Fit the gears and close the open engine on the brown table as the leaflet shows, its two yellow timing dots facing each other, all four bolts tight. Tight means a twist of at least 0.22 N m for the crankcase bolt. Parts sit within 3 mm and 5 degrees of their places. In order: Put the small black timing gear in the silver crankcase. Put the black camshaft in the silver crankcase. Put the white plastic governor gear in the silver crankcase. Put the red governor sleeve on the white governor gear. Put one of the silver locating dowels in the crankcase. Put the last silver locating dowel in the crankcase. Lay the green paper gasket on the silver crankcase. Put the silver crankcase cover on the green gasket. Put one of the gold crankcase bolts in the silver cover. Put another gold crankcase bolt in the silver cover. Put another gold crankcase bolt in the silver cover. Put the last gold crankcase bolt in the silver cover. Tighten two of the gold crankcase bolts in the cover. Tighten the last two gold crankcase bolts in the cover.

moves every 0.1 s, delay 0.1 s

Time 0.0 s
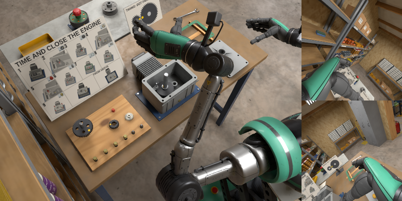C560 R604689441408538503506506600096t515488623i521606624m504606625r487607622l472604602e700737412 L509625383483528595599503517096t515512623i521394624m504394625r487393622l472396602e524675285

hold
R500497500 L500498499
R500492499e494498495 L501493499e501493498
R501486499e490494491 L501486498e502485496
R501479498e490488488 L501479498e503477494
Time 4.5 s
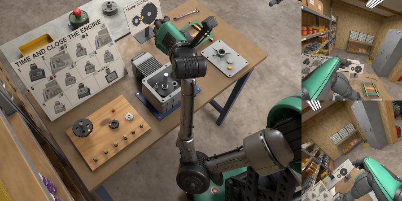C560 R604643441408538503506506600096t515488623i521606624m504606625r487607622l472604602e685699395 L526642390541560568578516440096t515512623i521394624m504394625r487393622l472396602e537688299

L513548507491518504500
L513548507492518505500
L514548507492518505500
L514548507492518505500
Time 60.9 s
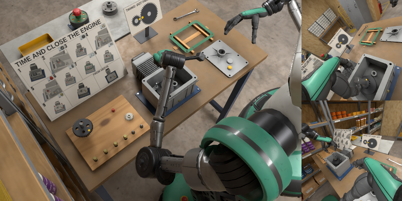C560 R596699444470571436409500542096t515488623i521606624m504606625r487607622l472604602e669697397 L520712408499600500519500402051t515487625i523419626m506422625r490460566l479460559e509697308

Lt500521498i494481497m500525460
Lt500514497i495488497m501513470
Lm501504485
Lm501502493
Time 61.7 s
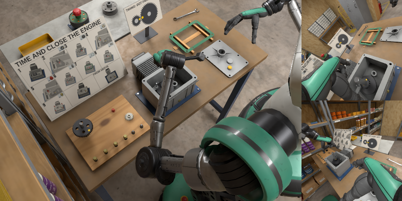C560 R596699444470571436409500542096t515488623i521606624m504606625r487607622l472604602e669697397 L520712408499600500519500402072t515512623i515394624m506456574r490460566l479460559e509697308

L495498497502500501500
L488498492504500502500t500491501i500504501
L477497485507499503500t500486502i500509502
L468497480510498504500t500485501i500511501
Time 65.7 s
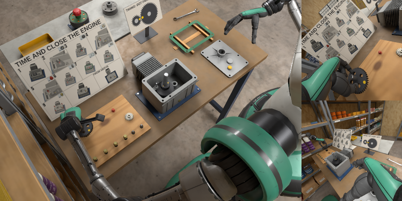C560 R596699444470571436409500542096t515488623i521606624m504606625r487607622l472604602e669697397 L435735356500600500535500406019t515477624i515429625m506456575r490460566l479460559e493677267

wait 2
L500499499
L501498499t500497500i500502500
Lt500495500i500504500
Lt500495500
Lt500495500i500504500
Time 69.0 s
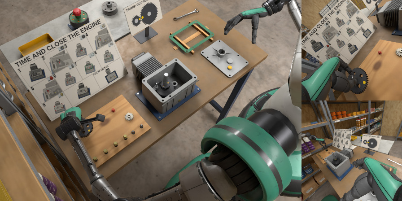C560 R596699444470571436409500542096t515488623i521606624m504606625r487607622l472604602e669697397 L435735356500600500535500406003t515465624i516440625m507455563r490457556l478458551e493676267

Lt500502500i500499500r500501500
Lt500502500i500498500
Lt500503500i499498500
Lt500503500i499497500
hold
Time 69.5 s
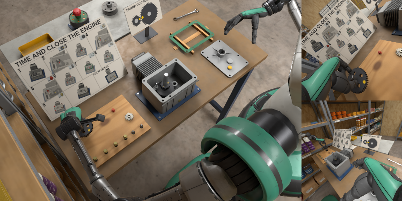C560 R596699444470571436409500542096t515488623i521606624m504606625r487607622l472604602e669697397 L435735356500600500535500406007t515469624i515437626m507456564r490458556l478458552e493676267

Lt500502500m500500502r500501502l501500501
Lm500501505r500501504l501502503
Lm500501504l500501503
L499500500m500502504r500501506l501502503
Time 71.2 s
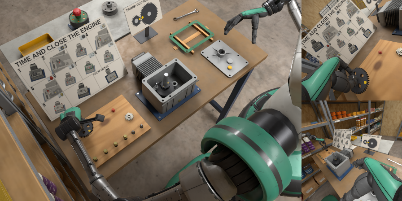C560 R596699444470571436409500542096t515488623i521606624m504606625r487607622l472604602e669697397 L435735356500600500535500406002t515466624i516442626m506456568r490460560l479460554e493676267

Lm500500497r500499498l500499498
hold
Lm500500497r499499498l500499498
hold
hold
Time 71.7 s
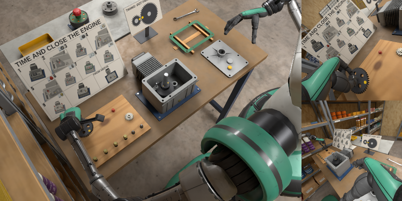C560 R596699444470571436409500542096t515488623i521606624m504606625r487607622l472604602e669697397 L435735356500600500535500406002t515466624i516442626m506456564r490459556l478459551e493676267

Lm500499499r500498499l500499500
Lt502485495i502515494r500498500
L500499500t502483494i503517493
L500498500t502481493i503518493r500499500
L500496500
L500494500500500501500
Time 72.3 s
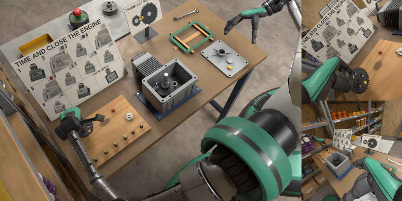C560 R596699444470571436409500542096t515488623i521606624m504606625r487607622l472604602e669697397 L435735356500600500535500406002t515465624i516442626m506455563r490457556l478458551e493676267

L500493500
L500493500
hold
hold
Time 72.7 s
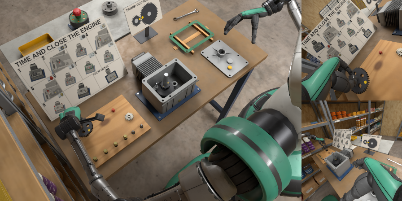C560 R596699444470571436409500542096t515488623i521606624m504606625r487607622l472604602e669697397 L435733356499600500535500406002t515465624i516442626m506455563r490457556l478458551e493676266

L500496500
hold
hold
hold
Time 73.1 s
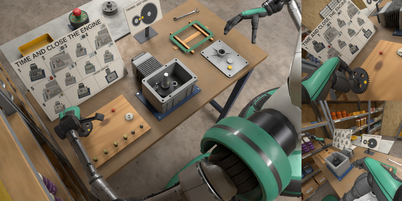C560 R596699444470571436409500542096t515488623i521606624m504606625r487607622l472604602e669697397 L435733356499600500535500406002t515465624i516442626m506455563r490457556l478458551e492676266

hold
L501497499
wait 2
L501497500
hold
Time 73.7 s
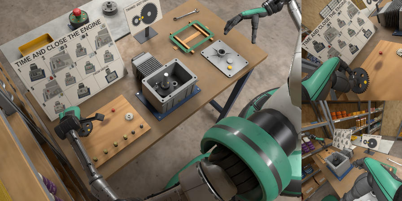C560 R596699444470571436409500542096t515488623i521606624m504606625r487607622l472604602e669697397 L435733356499600500535500406002t515465624i516442626m506455563r490457556l478458551e492675266

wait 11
L501499500
L501500500
L501502500
L500502499
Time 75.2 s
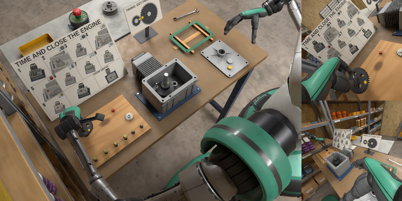C560 R596699444470571436409500542096t515488623i521606624m504606625r487607622l472604602e669697397 L435733356499600500535500406002t515465624i516442626m506455563r490457556l478458551e493675266

L501502499
L501503500t501486495i503514495
Lt500495499i501505499
Lt500501500i500499500
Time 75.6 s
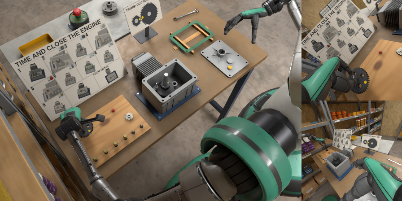C560 R596699444470571436409500542096t515488623i521606624m504606625r487607622l472604602e669697397 L435735356499600500535500406002t515465624i516442626m506455563r490457556l478458551e493676267

Lt500501500i499499500
L500500499t500502500i499499500
Lt500502500i499498500
Lt500505500i499494499m500500502r500501501l500501501
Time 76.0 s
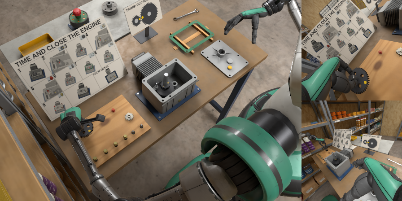C560 R596699444470571436409500542096t515488623i521606624m504606625r487607622l472604602e669697397 L435735356499600500535500406005t515468625i515440626m506455563r490457556l478458551e493676267

Lt500504500i499494499m500500504r500500503l500500503
Li500497500m500501504r500501504l500501504
Lm500503505r500501503l501502506
Li500501500m500501505r500503504l501502503
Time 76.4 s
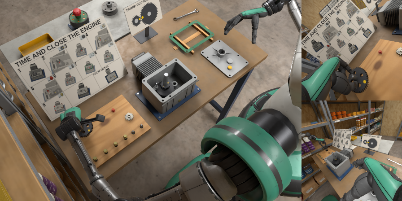C560 R596699444470571436409500542096t515488623i521606624m504606625r487607622l472604602e669697397 L435735356499600500535500406012t515472625i515434626m506456567r490458560l478459555e493676267

Lm500500503r500502504l500500502
Lm500500502r500502503l500500502
Lm500500502r500500502
Lm500500502r500500502
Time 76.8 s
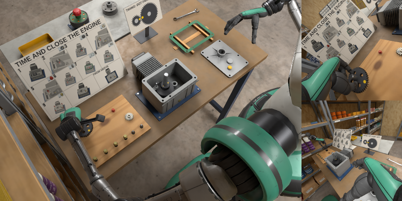C560 R596699444470571436409500542096t515488623i521606624m504606625r487607622l472604602e669697397 L435735356499600500535500406011t515472625i515434626m506458571r490461564l478460558e493676267

Lm500500502
Lm500499502
L501500500
Lt500494500i500506500
hold
Lt500494500i501506500
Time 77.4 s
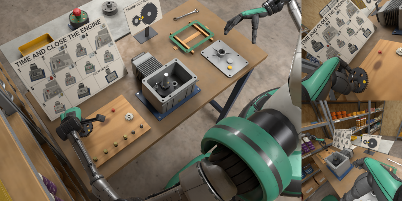C560 R596699444470571436409500542096t515488623i521606624m504606625r487607622l472604602e669697397 L435735356499600500535500406007t515469625i515437626m506457574r490460566l478460559e493676266

Lt500495500i500501500
Lt500495500
Lt500496498i501506498
Lt501494497i502512496m500500497r500499498l501500498
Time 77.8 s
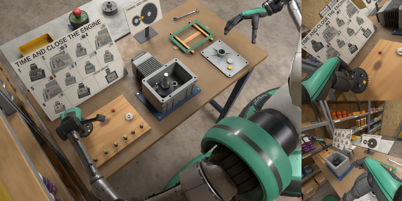C560 R596699444470571436409500542096t515488623i521606624m504606625r487607622l472604602e669697397 L435735356499600500535500406002t515464625i515438626m506456574r490460566l478460559e493676266

Lt501492497i502514496r500500497
Lt501491497i502512497m500500497r500500497l501500497
L501499500t501490497i502510497m500500497r500500497
Lm500500497r500500497l500500498
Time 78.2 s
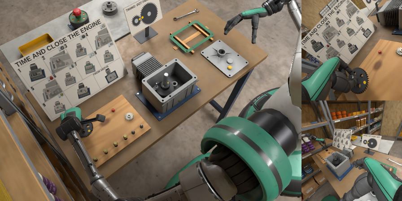C560 R596699444470571436409500542096t515488623i521606624m504606625r487607622l472604602e669697397 L435735356499600500535500406002t515466624i516441626m507456571r490460563l479460556e493676266

Lm500500497r500500497l500500498
hold
Lm500500497r500499497l500499498
hold
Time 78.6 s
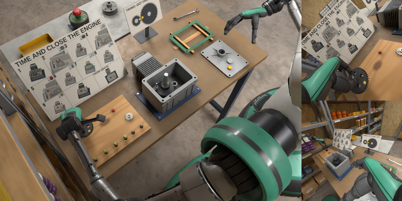C560 R596699444470571436409500542096t515488623i521606624m504606625r487607622l472604602e669697397 L435735356499600500535500406002t515465624i516441626m507456567r490460559l479460554e493676266

Lt501488496i501512496m500500497l500499498
Lt502483494i502516494r499499499l500499498
Lm500499498
L500498500t502483494i503517494r500499499
L500497500m500499499r500499499
L500494500
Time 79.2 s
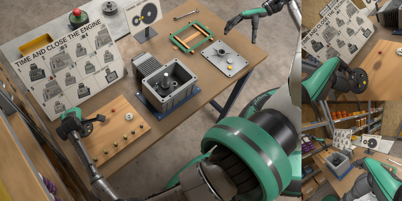C560 R596699444470571436409500542096t515488623i521606624m504606625r487607622l472604602e669697397 L435735356499600500535500406002t515465624i516442626m507455564r490459557l478458551e493676266

L500492500
L500492500
L500493500
hold
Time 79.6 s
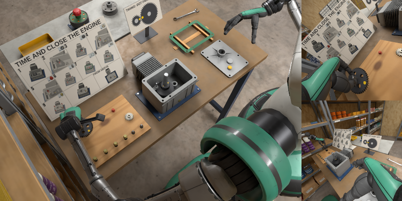C560 R596699444470571436409500542096t515488623i521606624m504606625r487607622l472604602e669697397 L435734356499600500535500406002t515465624i516442626m507455563r490458556l478458551e493676266

L500494500
hold
hold
L501498500
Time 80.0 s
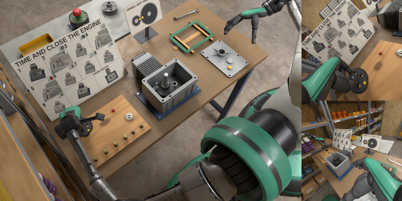C560 R596699444470571436409500542096t515488623i521606624m504606625r487607622l472604602e669697397 L435732356499600500535500406002t515465624i516442626m507455563r490458556l478458551e493675266

L501497500
L501495500
L500492500
L500489500
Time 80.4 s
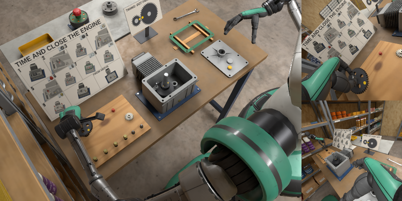C560 R596699444470571436409500542096t515488623i521606624m504606625r487607622l472604602e669697397 L435731356499600500535500406002t515465624i516442626m507455563r490458556l478458551e492675266

L501485500
L501482500
L504480502500502500500
L509479504500505500500
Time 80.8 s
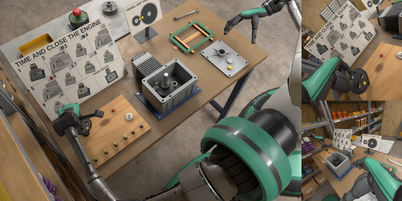C560 R596699444470571436409500542096t515488623i521606624m504606625r487607622l472604602e669697397 L435726356499600500535500406002t515465624i516442626m507455563r490458556l478458551e492673265

L516479508500510499500
L523479514500514499500
L529479518499517500500
L532479519499518500500
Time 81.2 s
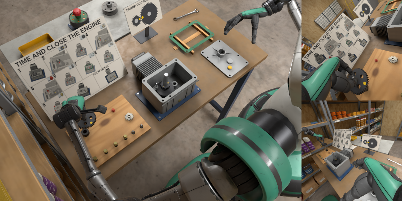C560 R596699444470571436409500542096t515488623i521606624m504606625r487607622l472604602e669697397 L442719360500600500520500402002t515465624i516442626m507455563r490458556l478458551e491672266

L533479519500519500500
L532479519500519499500
L532479519499520499500
L532479519499520499500
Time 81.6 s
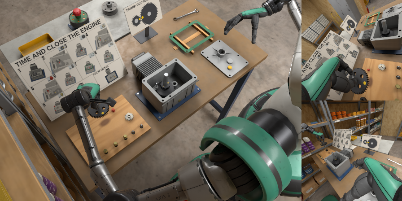C560 R596699444470571436409500542096t515488623i521606624m504606625r487607622l472604602e669697397 L457710369500600499490499401002t515465624i516442626m507455563r490458556l478458551e489673272

L533480520500519500500
L533480520500519500500
L533479519499519500500
L532479519499519499500
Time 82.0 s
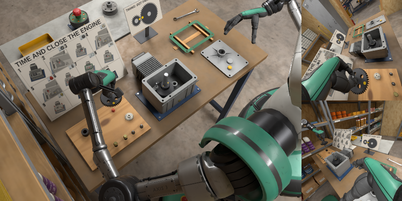C560 R596699444470571436409500542096t515488623i521606624m504606625r487607622l472604602e669697397 L469703378499600498464498407002t515465624i516442626m507455563r490458556l478458551e488674282

L533479519500519500500t503483494r500499499
L533479519500519500500
L532480519500519500500
L531482519499518500500
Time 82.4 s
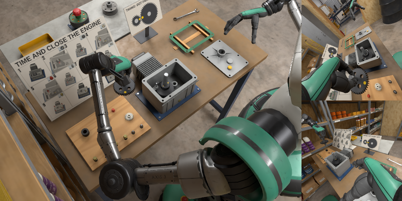C560 R596699444470571436409500542096t515488623i521606624m504606625r487607622l472604602e669697397 L482695386498600498440497420002t516465624i516442626m507455563r490457556l478458551e487674294

L531485519499518500500
L533488519500519500500
L534492520500519500500
L536495520500519500500
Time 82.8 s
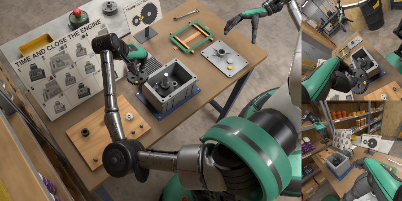C560 R596699444470571436409500542096t515488623i521606624m504606625r487607622l472604602e669697397 L493691393498600498423497436002t516465624i516442626m507455563r490457556l478458551e488673304

L536497521500519500500
L536497521500519500500
L536497521500519500500
L537498521500519500500
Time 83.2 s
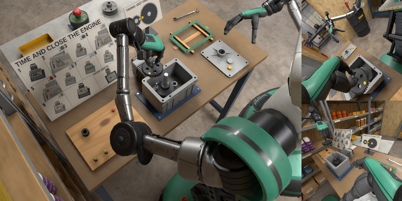C560 R596699444470571436409500542096t515488623i521606624m504606625r487607622l472604602e669697397 L509691403497600498408497462002t516465624i516442626m507455563r490457556l478458551e493671321

L537498521500519501500
L536498521500519501500
L535498521500518501500e517483532
L533500519500518500500e514478528
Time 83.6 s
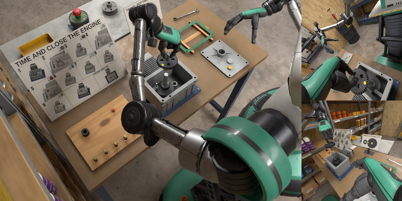C560 R596699444470571436409500542096t515488623i521606624m504606625r487607622l472604602e669697397 L524691412496600499401495488002t516465624i516442626m507455563r490457556l478458551e501667335

L527503515500514500500e511479521
L519509510500510500500e508486513
L510514506501505500500e503492506
L504520502501502500500
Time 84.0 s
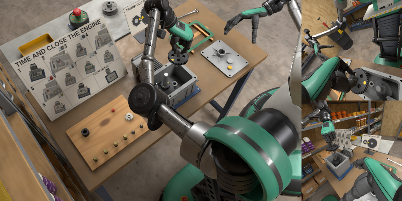C560 R596699444470571436409500542096t515488623i521606624m504606625r487607622l472604602e669697397 L532695417495600499400495503002t516465624i516442626m507455563r490457556l478458551e504661341

L500524500
L500529499500500500500e501510497
L500531499e501510497
L501529499e502510497
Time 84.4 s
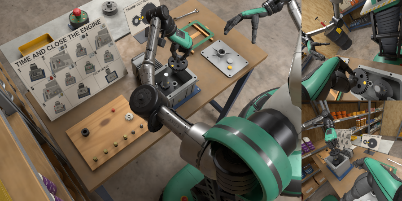C560 R596699444470571436409500542096t515488623i521606624m504606625r487607622l472604602e669697397 L532707417495600499400495504002t516465624i516442626m507455563r490457556l478458551e505665340

L500524499
L501516499
L500509499
hold
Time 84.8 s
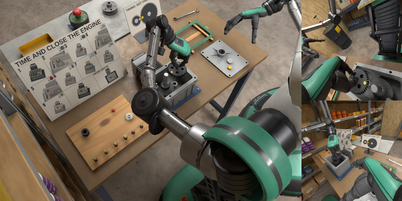C560 R596699444470571436409500542096t515488623i521606624m504606625r487607622l472604602e669697397 L532715417495600499400495503002t516465624i516442626m507455563r490457556l478458551e506668340

hold
hold
L500499500
L499501500500501499500
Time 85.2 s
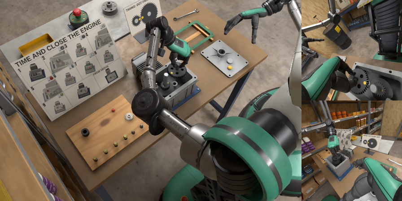C560 R596699444470571436409500542096t515488623i521606624m504606625r487607622l472604602e669697397 L532715417495600500400495503002t516465624i516442626m507455563r490457556l478458551e506668340

L499505499500501498500
L498508499500501498500
L498511499500501498500
L499513499
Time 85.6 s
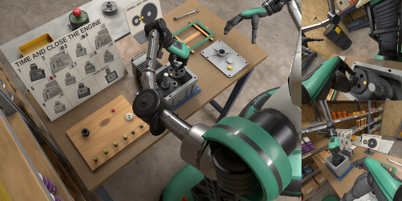C560 R596699444470571436409500542096t515488623i521606624m504606625r487607622l472604602e669697397 L531718417497600500400497505002t516465624i516442626m507455563r490457556l478458551e506669340

L500513499
L500510499
L500506500
L501503500
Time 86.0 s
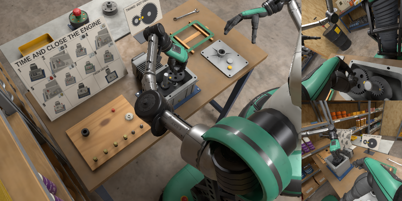C560 R596699444470571436409500542096t515488623i521606624m504606625r487607622l472604602e669697397 L531724417498600499400498505002t516465624i516442626m507455563r490457556l478458551e508671340

L501501500
hold
hold
hold
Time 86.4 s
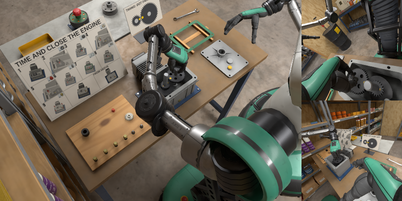C560 R596699444470571436409500542096t515488623i521606624m504606625r487607622l472604602e669697397 L531725417498600500400498505002t516465624i516442626m507455563r490457556l478458551e508671340

L500499499
L500500499
L500501500
L500503500
L500504500
